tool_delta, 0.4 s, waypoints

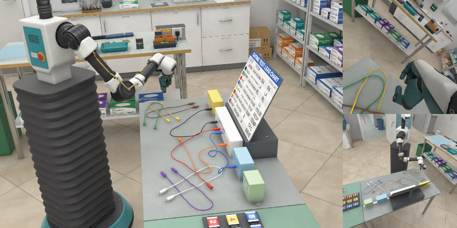R -100 890 2109, -4 100 -1, -21 0 98, 9, tips 17 30 106, 18 64 108, 6 44 74, -10 40 66, -22 39 60. Base. Camera 969, -3 44 90, 100 6 0

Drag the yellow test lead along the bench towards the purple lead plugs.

R499499500500500500499t500500500i500500500m500500500r500500500l501500499 B492536500
